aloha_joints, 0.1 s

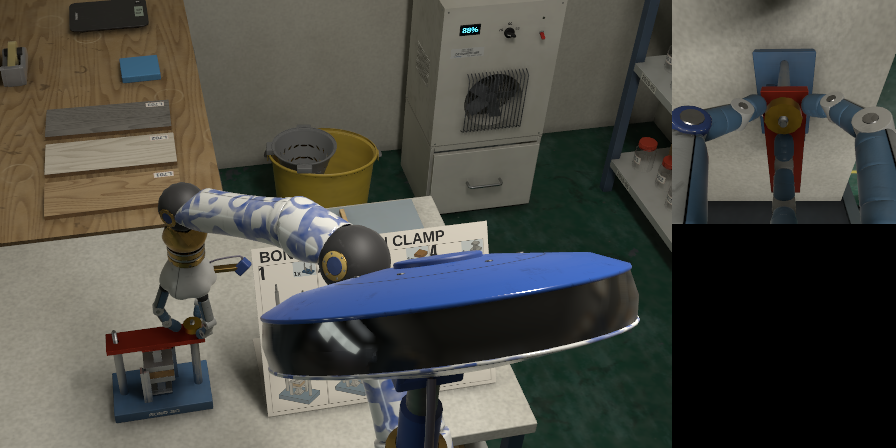R joints 18 42 38 74 -25 72 -105, 608 47 175, 1 1 -100, -58 81 0, 35, tips 0 -25 146, 22 13 147, -22 13 146. Torso joints 549. Base. Camera -457 548 1362, 61 -46 -64, -59 -81 2
[0.309, 0.727, 0.663, 1.290, -0.435, 1.252, -1.834, 0.24, 0.000, -0.025, 0.146, 0.022, 0.013, 0.147, -0.022, 0.013, 0.146, 0.549, 0.000, 0.000, 0.000]

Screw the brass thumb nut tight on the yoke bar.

[0.367, 0.758, 0.771, 1.295, -0.512, 1.271, -2.317, 0.18, 0.000, -0.021, 0.146, 0.017, 0.010, 0.147, -0.018, 0.011, 0.146, 0.549, 0.000, 0.000, 0.000]
